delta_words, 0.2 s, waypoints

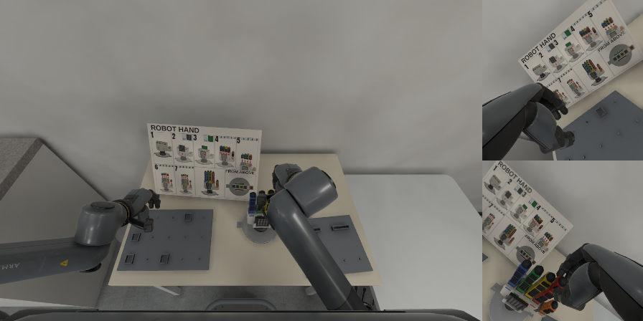R 110 535 298, 0 100 1, -2 -1 100, 18, tips 17 30 123, 25 65 124, 6 64 124, -13 42 57. L -275 621 272, 1 100 0, -1 0 -100, 33, tips 17 -22 123, 26 -71 125, 6 -71 125, -13 -41 67. Base. Head 0 53. Camera 799, 0 79 61, 100 0 0

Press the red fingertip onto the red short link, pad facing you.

R right 2 near 1 close 15t501511497i499495499m500495498r500499501 L right 0t500500500i500500500m500500500r500500499 B500500500
